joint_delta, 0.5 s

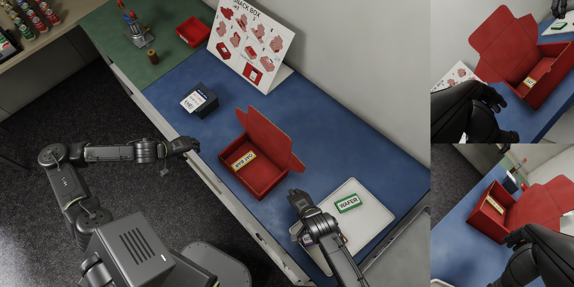R joints 97 79 -111 126 78 -39 -7, 438 -246 977, 12 -8 -99, 59 81 1, 80, tips 12 -7 104, 18 86 105, 3 86 105, -11 86 102, -23 83 88. L joints 59 72 -68 137 47 -53 43, 441 173 1009, 16 -9 -98, -85 49 -18, 40, tips 13 -14 105, 18 -66 106, 3 -66 105, -11 -66 102, -23 -68 92. Torso joints 761. Base. Camera 165 -218 1979, 33 31 -90, 48 -87 -12

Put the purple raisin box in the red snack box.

R429637459490458578448501t500500501i500500499m500500500r500500500l499503498 L500498500498500500499500t500500500i500500500m500500500l500500500 B500500500
